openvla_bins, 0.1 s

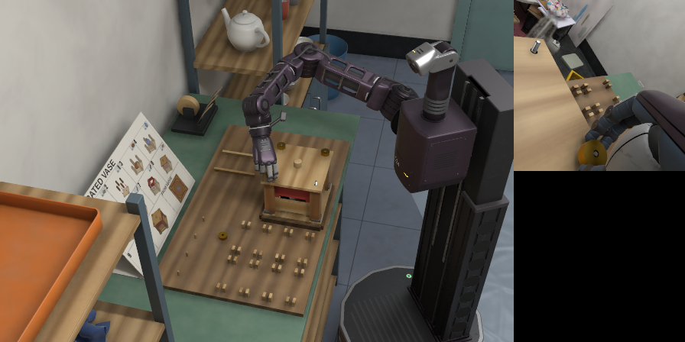R 38 8 1905, 4 74 67, 21 65 -73, 20, tips 13 24 104, 21 55 106, 5 56 105, -8 33 52, -17 33 47. Base. Camera 1468, -4 -74 -67

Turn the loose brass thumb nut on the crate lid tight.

128 128 128 129 154 152 15 128 129 128 128 127 128 128 127 128 128 128 127 128 128 128 128 128 128
